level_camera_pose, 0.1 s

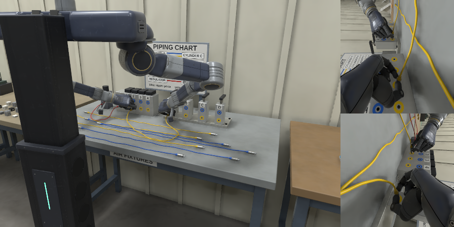R -6 480 1354, 29 66 69, -92 0 39, 2, tips 18 34 107, 19 57 107, 6 45 64, -10 42 57, -22 42 51. L -229 479 1456, 45 62 64, -88 20 43, 2, tips 18 -34 106, 19 -57 107, 6 -45 63, -10 -43 56, -22 -42 51. Base. Camera 1366, 0 33 94, 100 0 0
R499620589529566569408500539002t500500500i500500500m500500500r500500500l500500500 L443620614545562564412520543002t500500500i500500500m500500500r500500500l500500500 B500500500

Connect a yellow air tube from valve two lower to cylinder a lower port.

R499620589529566569408500539000t502521487i503482487m500499500r500501500 L443620615545562564412520543000t501488494i502510494m500500499r500499500
